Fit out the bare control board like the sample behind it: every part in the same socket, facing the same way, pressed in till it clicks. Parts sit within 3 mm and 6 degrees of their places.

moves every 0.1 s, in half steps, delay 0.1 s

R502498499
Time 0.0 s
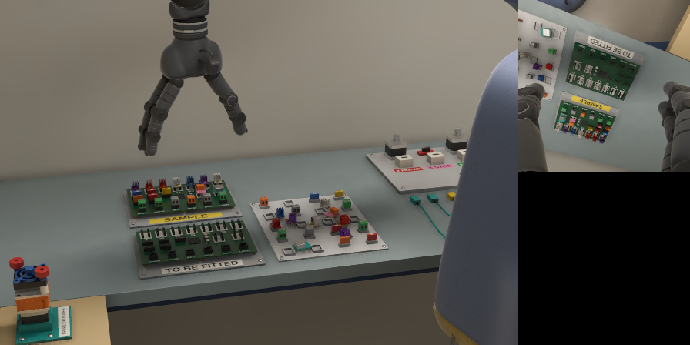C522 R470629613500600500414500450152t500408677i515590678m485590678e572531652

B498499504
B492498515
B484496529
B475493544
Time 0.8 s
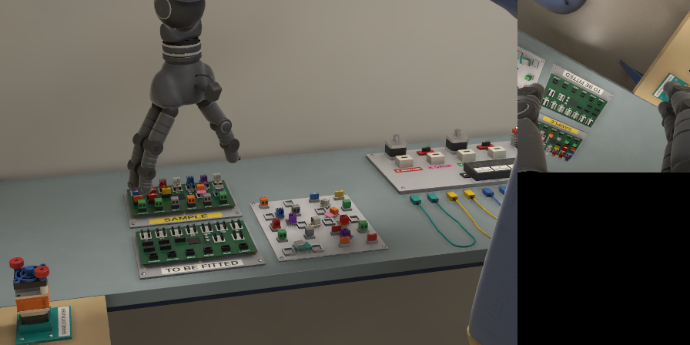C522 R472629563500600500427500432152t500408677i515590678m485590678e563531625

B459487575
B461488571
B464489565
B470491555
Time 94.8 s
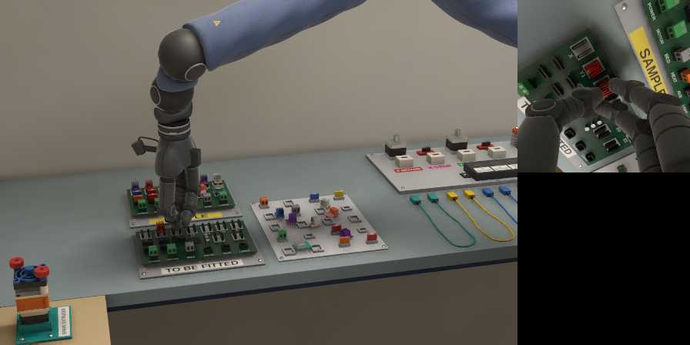C522 R458678628499600507532494595000t500489675i515515678m485497673e564557642

R501512497497500499500
R501516497495500498500
R502518499495500498500
R502520499495500498500t500528484i500469485
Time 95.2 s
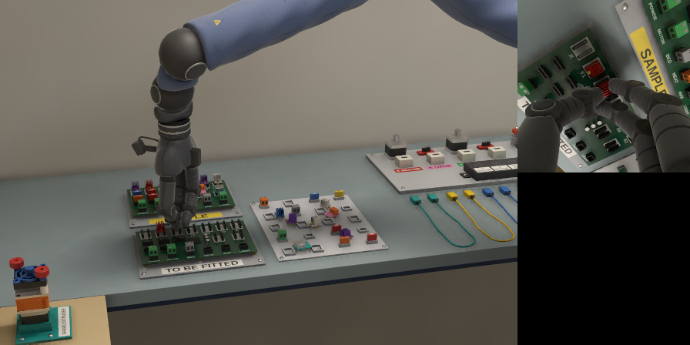C522 R458678628499600505532496595000t500489675i515515678m485497673e564558643

Rt500529483i500471487
R503518496
R503518496
hold
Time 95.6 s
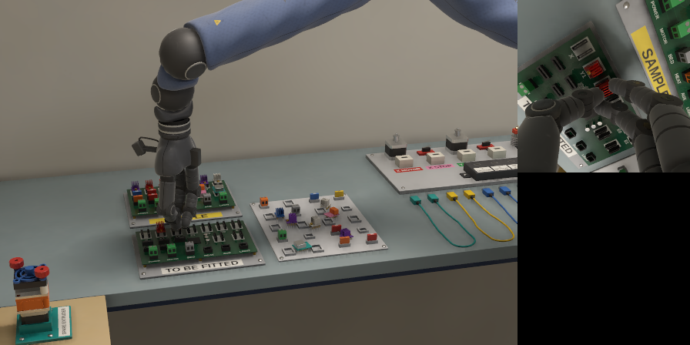C522 R458678628499600503532497595000t500489675i515515678m485497673e564559644

hold
R500518496
R498518496
R498520496
hold
R504516498499500498500
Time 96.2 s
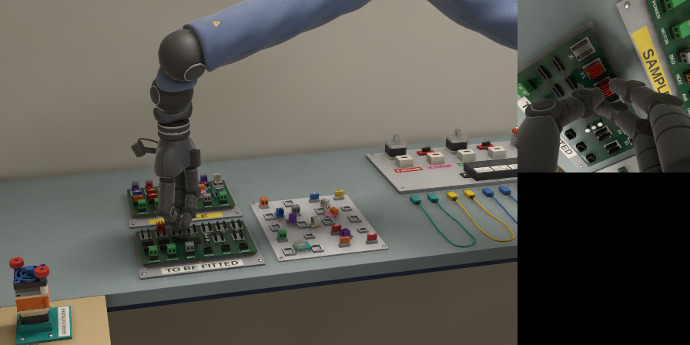C522 R458679628499600503532497595000t500489675i515516678m485497673e563559643

R508516498
R509518500
R508518498
R503520496
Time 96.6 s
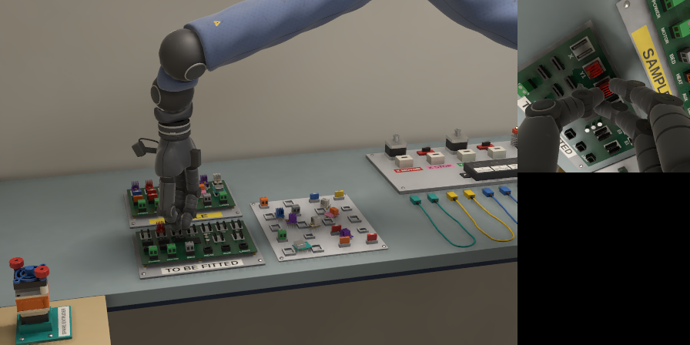C522 R458679628499600503532498595000t500489675i515515678m485497673e564559644

R497520495
R497522495
R501524497499500498500
hold
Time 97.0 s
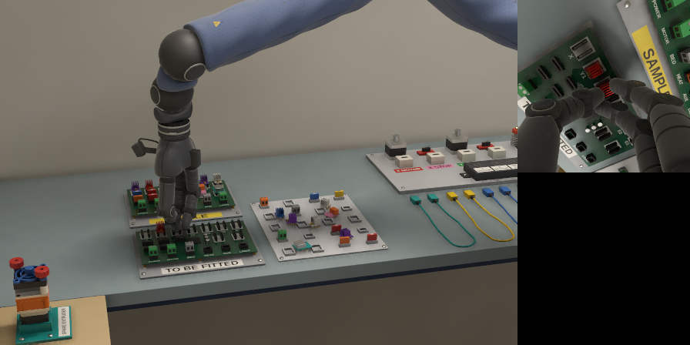C522 R458679628499600503532498595000t500490674i515516678m485497673e563560644

R504526498
hold
hold
R503510496t500515493i500484495m500494497
R503498496t500499500i500499500m500499500
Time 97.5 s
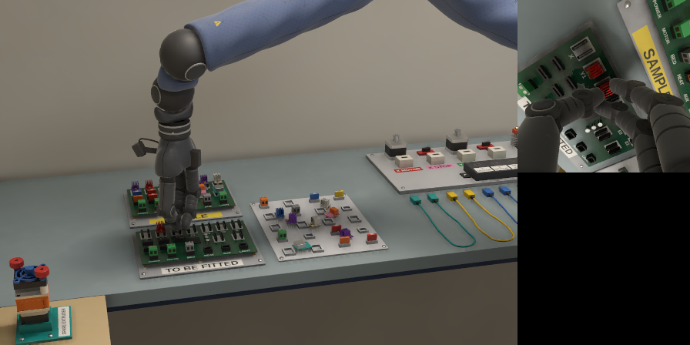C522 R458679628499600502532499595000t500489674i515516678m485497673e564560644

R503494496t500499500i500501500m500501500
R503494496t500498500i500503500m500503500
R503482496t500497500i500504500m500504500
R505468497t500499499m500504500
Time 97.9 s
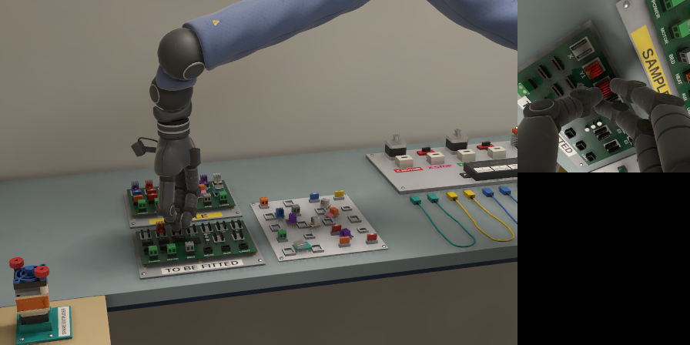C522 R458679628500600502532498595000t500487675i515518679m485499673e564558644

R520458499500508500500
R538460501500520500500t500498501i500498500m500511503
R567468509500536500500t500497502m500513504
R590478516500548500500t500496502m500512504
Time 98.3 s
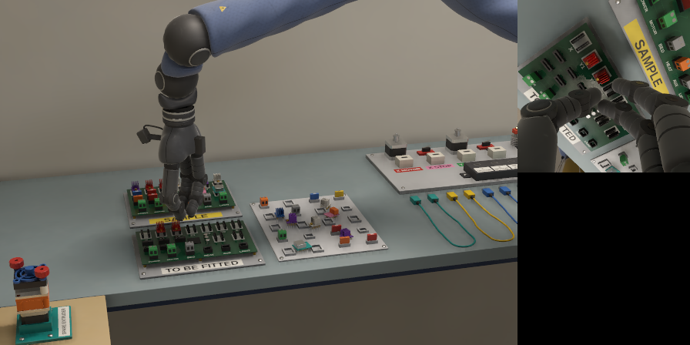C522 R464671628500600502541498591006t500485675i515519679m485507674e571553651

R609490518499558498500m500508503
R620496517499564498500
R622500518499566498500t500499500
R622500518501566497500t500499500e580506581
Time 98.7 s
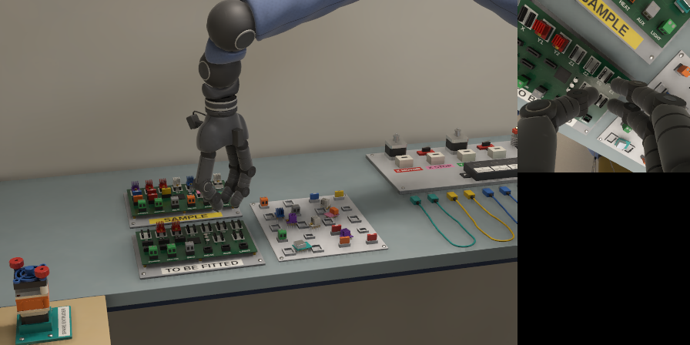C522 R487669632500600502575499566013t500482676i515518679m485516678e588553671

R624498517501566497500m500501500e582482562
R622498516501564497500e582478553
R612502514499558498500e575496552
R594510514499550498500e562514550
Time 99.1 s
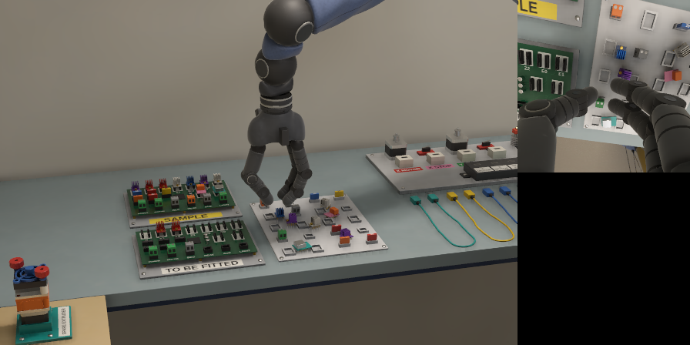C522 R512669637500600502597499525014t500481676i515518679m485517678e606549684

R568518511501538497500
R545522505501524497500
R522518500499512498500
R508510498499504498500
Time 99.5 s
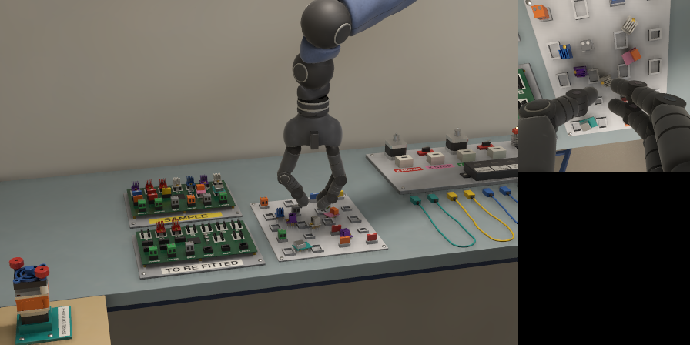C522 R525673639501600502600499501014t500481676i515518679m485518678e613553690

R501504497
hold
hold
hold
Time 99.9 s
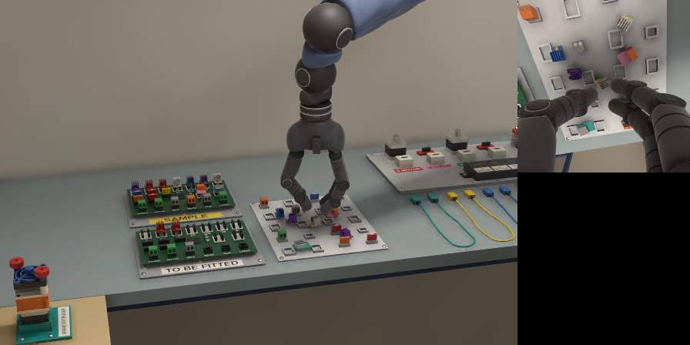C522 R525674639502600502600498500014t500481676i515518679m485518678e613553690

R500506496499500498500
R502516495
R500522496499500498500
R500522496
R500520496
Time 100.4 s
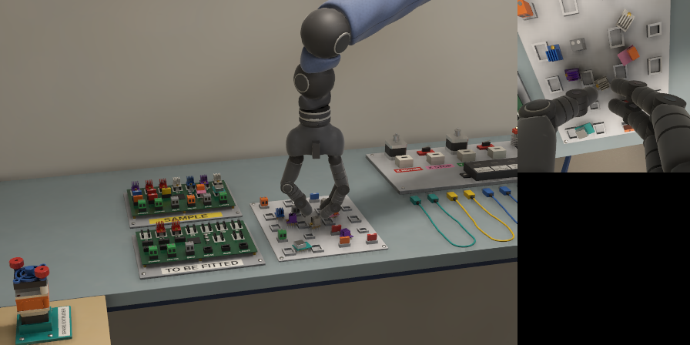C522 R525678639503600501600497500014t500481676i515518679m485518678e611556690

R501514497
R501508497
R501506497
hold
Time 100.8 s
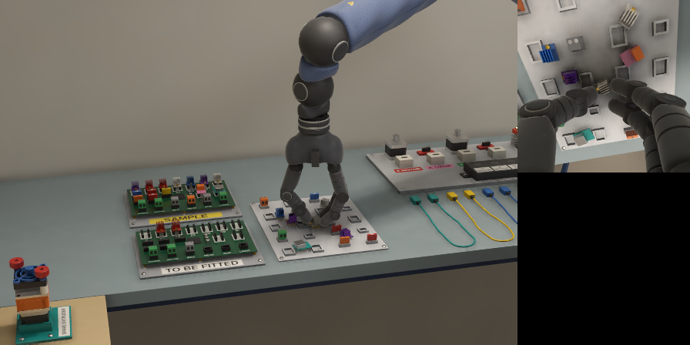C522 R525681638503600501600497500014t500481676i515518679m485518678e610558690

hold
Rt500504500i500495500m500496500
Ri500494500m500495500
Rt500505500i500494499m500495500
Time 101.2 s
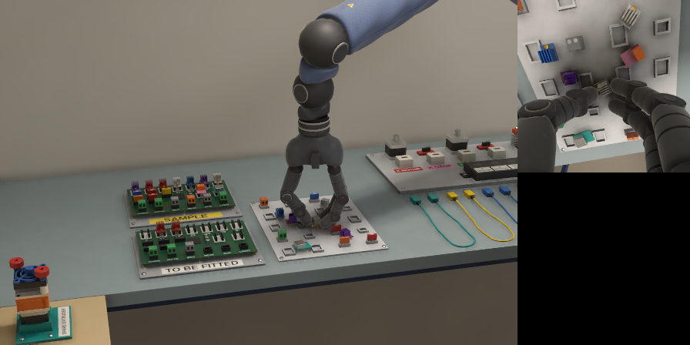C522 R525682638503600501600497500011t500483676i515516679m485516678e610558690

Rt500505500i500499499m500495500
Rt500499500m500495500
Rt500499500m500495500
Rt500503499i500496499m500499499
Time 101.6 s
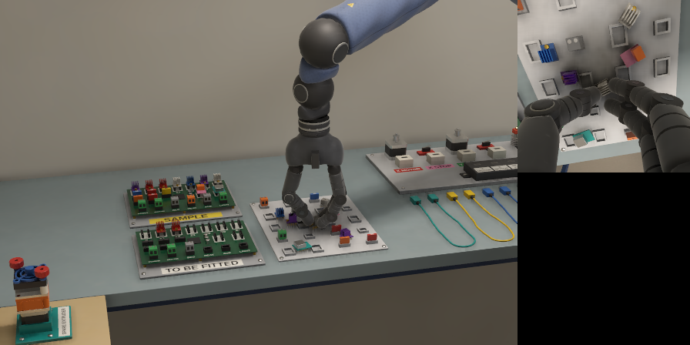C522 R525682638503600501600497500006t500484677i515516678m485510678e610558690

Rt500507498i500495499m500498499
Rt500510497i500493498m500497498
Ri500492497
Ri500491497
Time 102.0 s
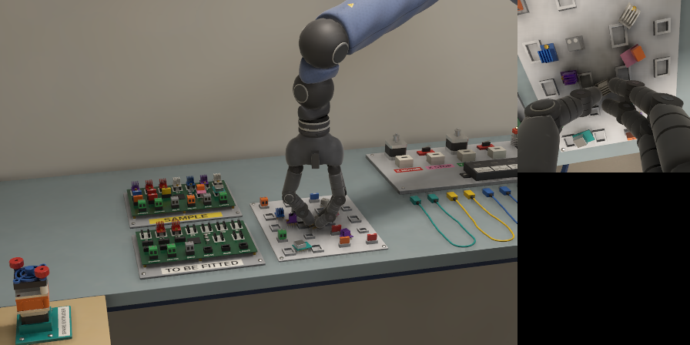C522 R525682638503600501600497500002t500487676i515516679m485507677e610558690

Ri500490496m500498499
hold
hold
R501484497t500515493i500484494m500494497
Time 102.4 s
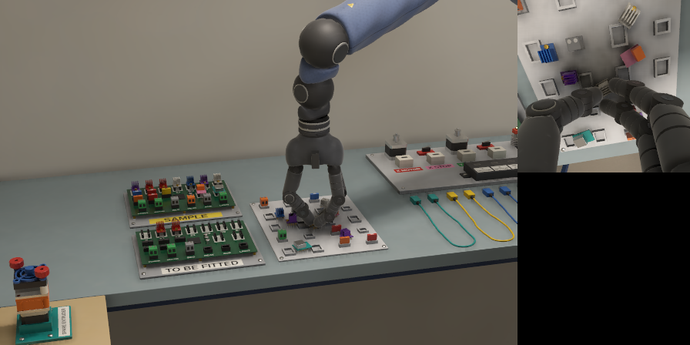C522 R525682638503600501600497500000t500487676i515515679m485505676e610558690

R501472497500498500500t500525487i500476490m500486493
R496460497500496500500t500531482i500470486m500482490e505478491
R489456496502492499500i500470485
R464452491501480497500i500469485
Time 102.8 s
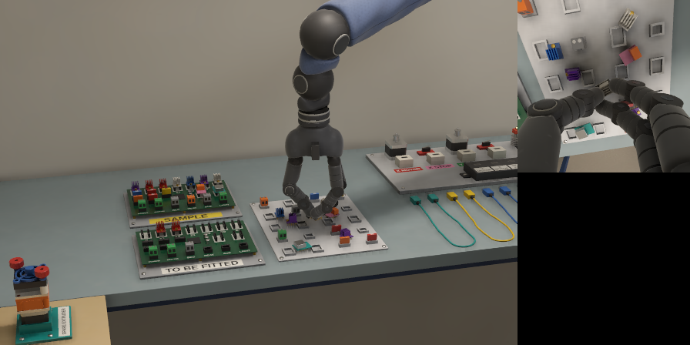C522 R524675638503600501600497503000t500489676i515516679m485499673e611553688

R437456489503464496500m500487493
R407470483504448498500
R387484480505436497500e408478418
R380494479505430497500e401484408
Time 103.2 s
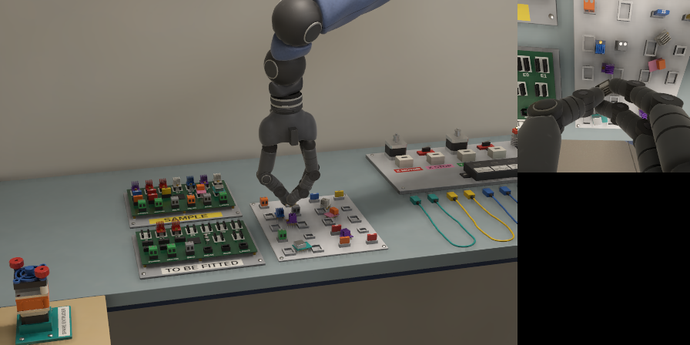C522 R510669636504600503595495531000t500489676i515516679m485498673e602549680

R377496476506428499500e406490404
R378500478505428502500e414498407
R378500480506428504500
R394504483506436504500
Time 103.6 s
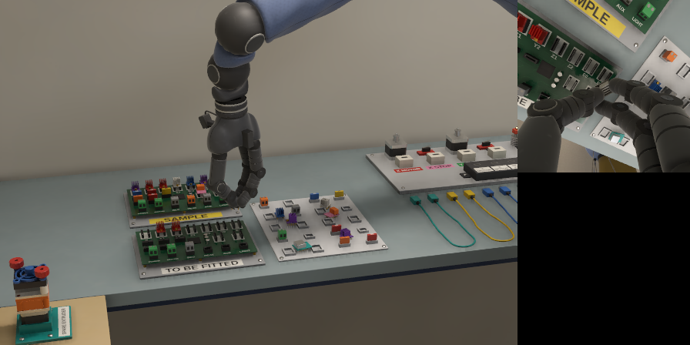C522 R481669632502600509562491578000t500489676i515516679m485498673e578545655

R410514484506444504500
R437522489504460503500
R461528493502476504500e471536486
R482522495502490504500e484540508
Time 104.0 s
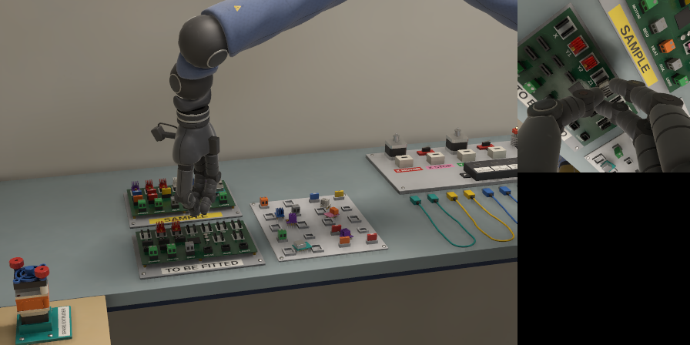C522 R466673629498599512536490593000t500489676i515516679m485498673e569549645

R496514497e492534515
hold
R502500499501500502500
Ri500468485
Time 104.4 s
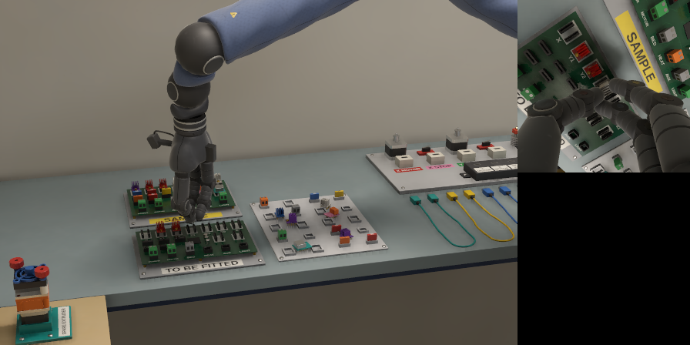C522 R465675629497599512535490593000t500489676i515516679m485498673e568553647

hold
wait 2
R503500496499496498500
R503502496498494496500
R503504496499494498500
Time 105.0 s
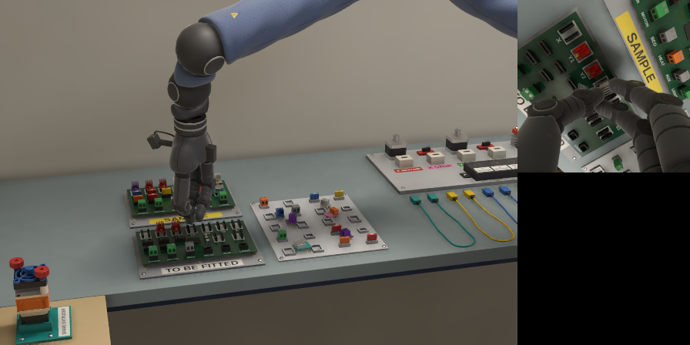C522 R465676629497599512533490594000t500489676i515516679m485498673e568553647

R504506498
R504506498
R504506498
R502508499496500497500
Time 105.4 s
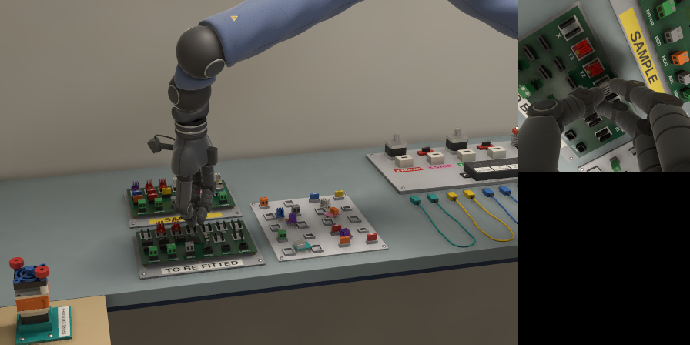C522 R466677629497599511531490594000t500489676i515516679m485498673e568554647

R502512499494500496500
R500512500495500498500
hold
hold
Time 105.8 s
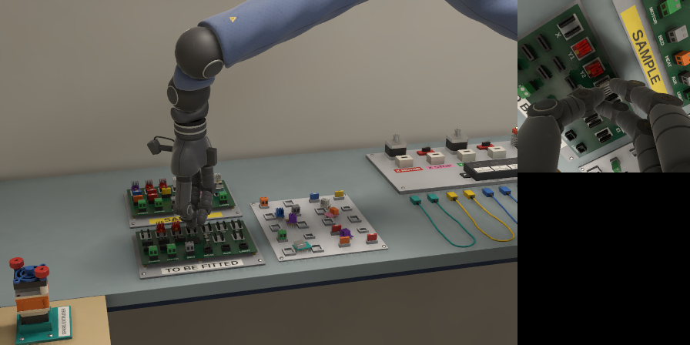C522 R466678629498600508531493595000t500490676i515516678m485498673e568555648

R501512497497500499500t500528484i500468484
R502516499496500497500
R502518499495500498500
R502520499495500498500t500530482i500470487
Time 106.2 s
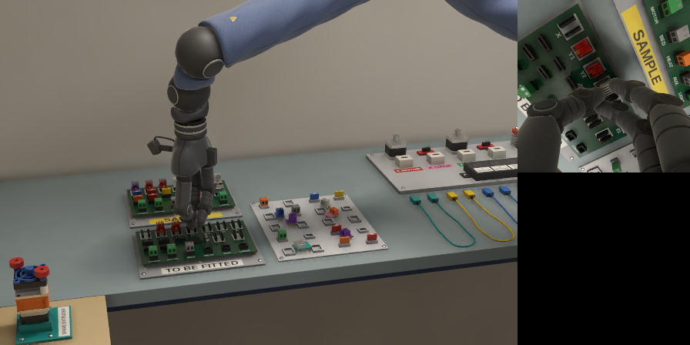C522 R466678629499600507531494595000t500490676i515515678m485498673e568556649

R502520499
hold
hold
R502514499499500498500
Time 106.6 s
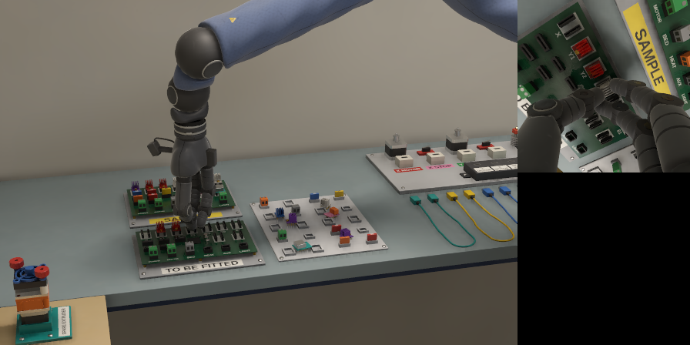C522 R466679629499600505531496595000t500490675i515516678m485498673e568557650

hold
Rt500523488i500476491m500490495
R502504499t500508496i500492497m500497498
R502496499t500499500i500501500m500501500
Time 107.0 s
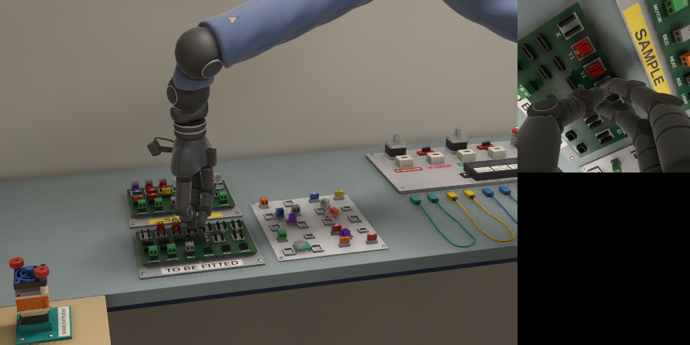C522 R466679629499600505531496595000t500490675i515516679m485498673e568557650

R501496497t500498500i500502500m500502500
R503494496t500497500i500503500m500503500
R503482496t500496500i500504500m500504500
R503470496500502500500t500495501m500512503
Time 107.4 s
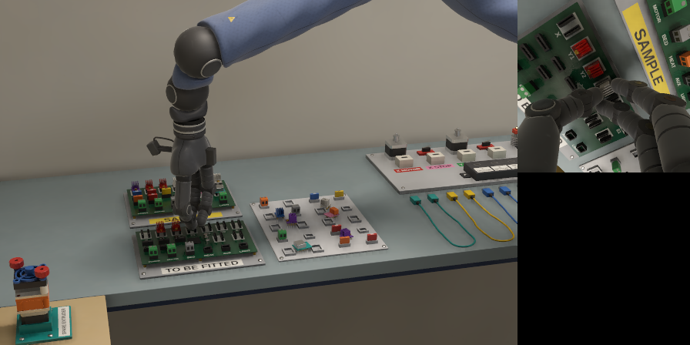C522 R466678629500600504531496595001t500487676i515520679m485501673e569556650

R507462496501510502500t500496501m500513504
R519462497503522501500t500497501i500498500m500512504
R534468497504540503500t500498500i500496499m500508502
R544478494506556504500
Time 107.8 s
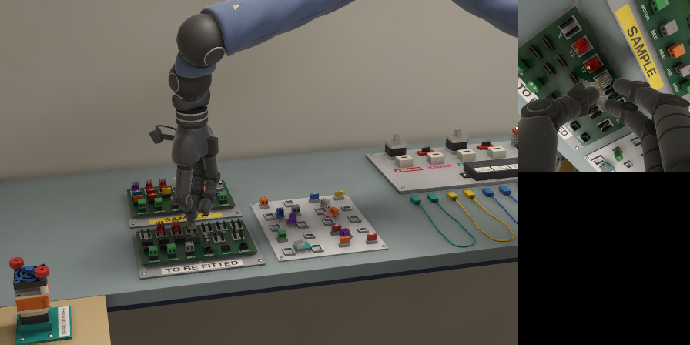C522 R468671629499600505541495591013t500482677i515521679m485514677e572552652

R555488493508570503500t500499500
R561494492510580502500m500501501
R565498492511582499500e511500513
R565498492511584499500e506476490
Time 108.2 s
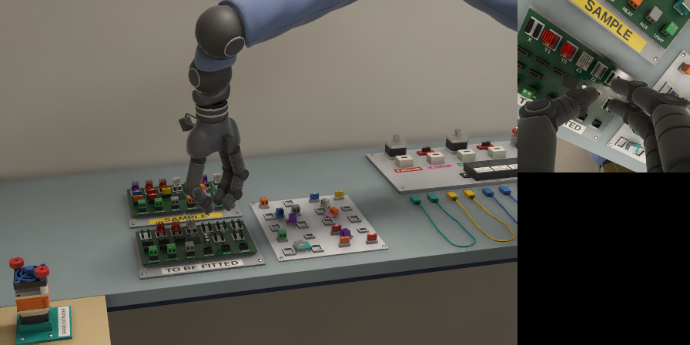C522 R480669629501599511581493558014t500481676i515518678m485517678e577552658

R564496493510582497500e503460474
R564496493509584496500e502456468
R563498496510582493500e499476480
R563498496510584493500e500482487
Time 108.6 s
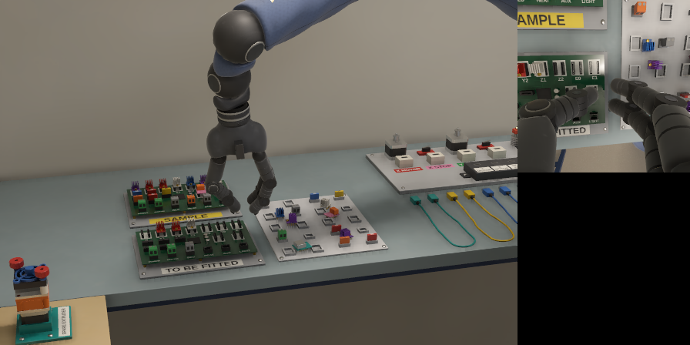C522 R494669628510598515599489500014t500481676i515518678m485518678e579543654

R562498499507584492500e504486494
R561496497506582490500e509488500
R565498497505584488500e512506521
R563498496504584489500e520504528
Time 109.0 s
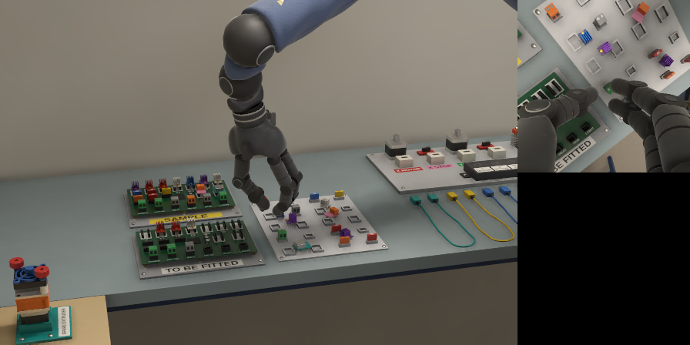C522 R507669627524597510581486444014t500481676i515518678m485518678e582540656

R564498498502584490500e530512543
R565498497501584488500e542528566
R566498499498582487500e551538582
R564498499496582488500e566530584
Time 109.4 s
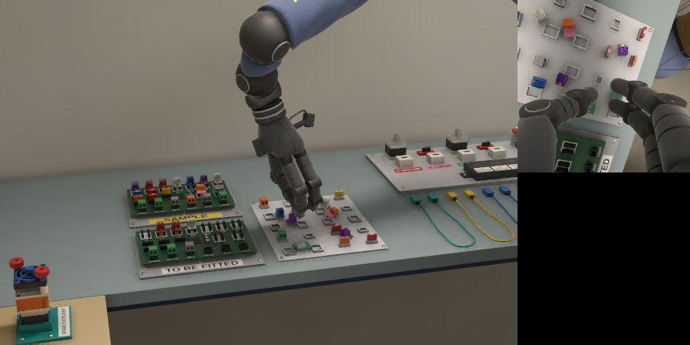C522 R521669627532595494533483407014t500481676i515518678m485518678e592543668

R564500499495580489500e581538592
R561498497494578492500e592556602
R555502499494570492500e593566599
R548506498493562495500e590566587
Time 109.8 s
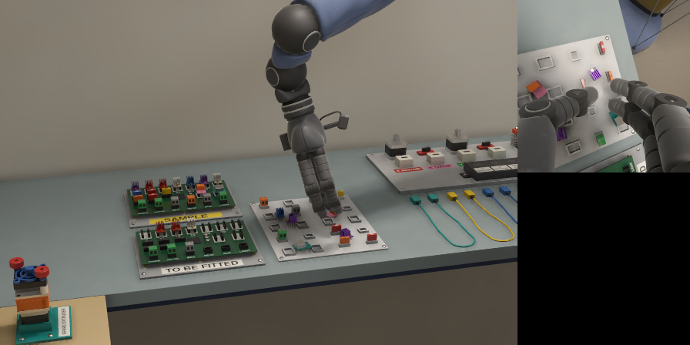C522 R534669627528592474477480405014t500481676i515518678m485518678e610552688

R537512498494546496500
R525516497496532497500
R513516496496518497500
R504510496
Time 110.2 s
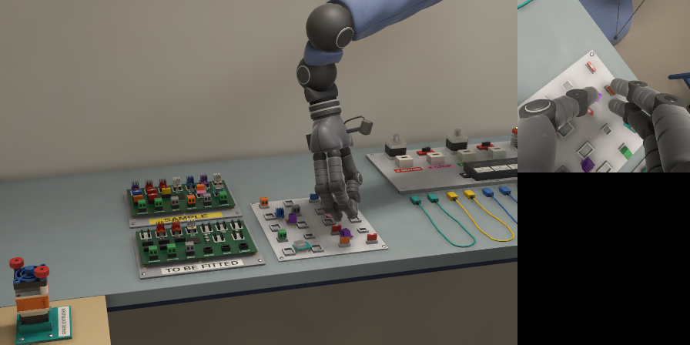C522 R540673626521590463449478417014t500481676i515518678m485518678e622561698

R501504497500500500500
hold
hold
R503506501499500503500
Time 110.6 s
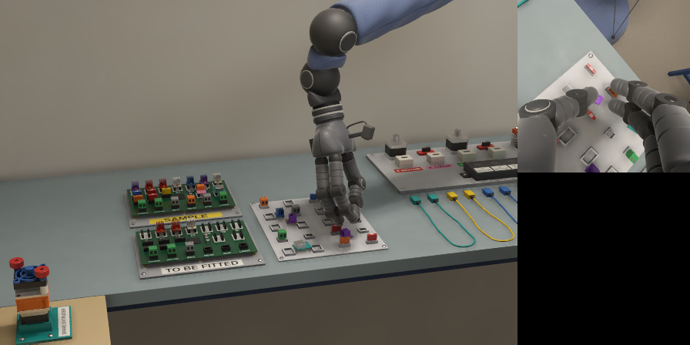C522 R541674626521590462448478418014t500481676i515518678m485518678e622562698

R501516502500498504500
R501522502499498503500
R499522498
R501520497
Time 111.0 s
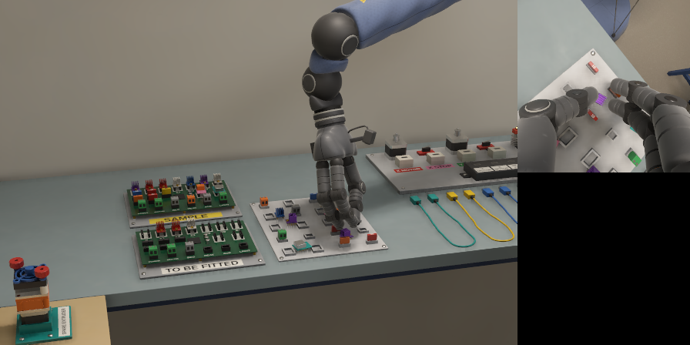C522 R541678627520590462449476417014t500481676i515518678m485518678e622565700

R501516497501500502500
R501510497
R501506497
hold
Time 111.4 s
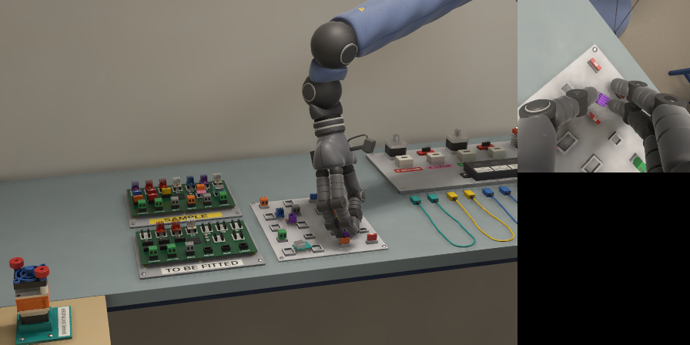C522 R541681627519590462449476417014t500481676i515518678m485518678e622567700

hold
Rt500504500i500496500m500495500
Rt500505500i500495500m500494500
hold
Rt500499500i500495500m500500499
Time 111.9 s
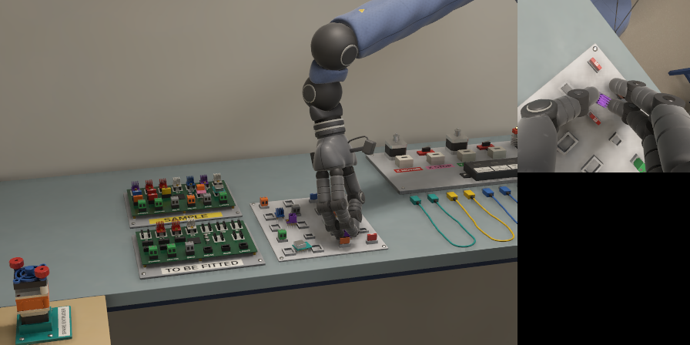C522 R541681627519591462449476417009t500483677i515515678m485516679e622567700

Ri500495500
Ri500495500m500500499
Rt500501500i500498500m500499500
Rt500504499i500499499m500496499
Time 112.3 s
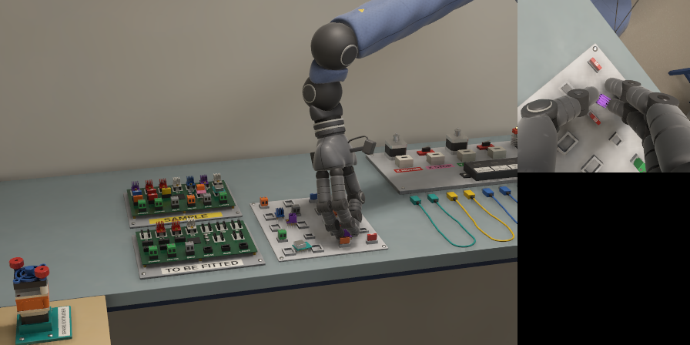C522 R541681627519591462449476417008t500482677i515509678m485516678e622567700

Rt500506498i500499499m500495499
Rt500504498i500500499
Rt500504499i500499500
hold
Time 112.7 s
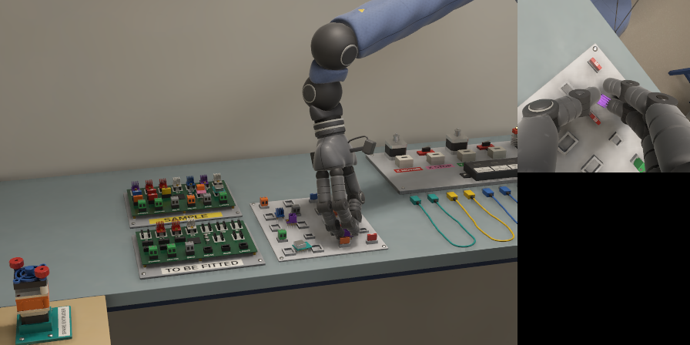C522 R541681627519591462449476417005t500485676i515508677m485515679e622567700

Rt500503499
Rt500503499m500495498
hold
R501496497t500505498i500498499m500493498
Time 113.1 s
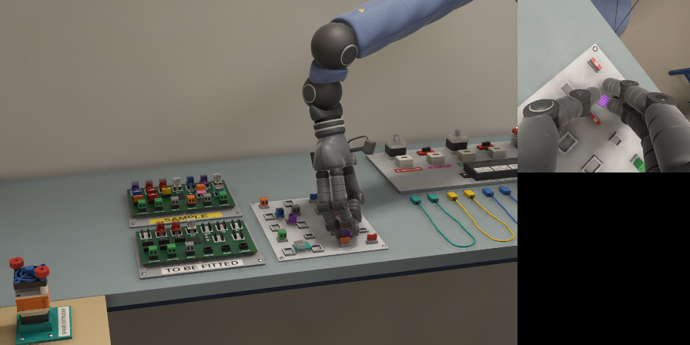C522 R541681627519591462449476417004t500485676i515508677m485515678e622567700

R501486497t500511495i500493497m500489496
R501472497t500518492i500489495m500484494
R496462497500502500500t500519491i500489494m500482492e507480496
R489458496500506500500i500491496m500480492e506480495
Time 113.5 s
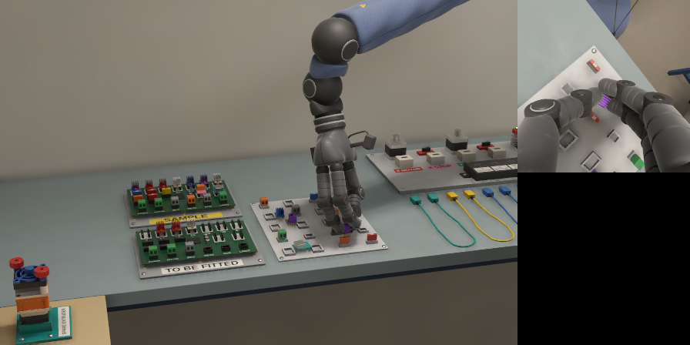C522 R540677627519591462449476418000t500488675i515501674m485515679e623564700

R467456496498518501500t500518491m500479491e504492498
R440458496498532501500m500478491
R413470496499548503500t500519490i500492496m500478490
R394484494500558504500t500521489i500491495m500476489
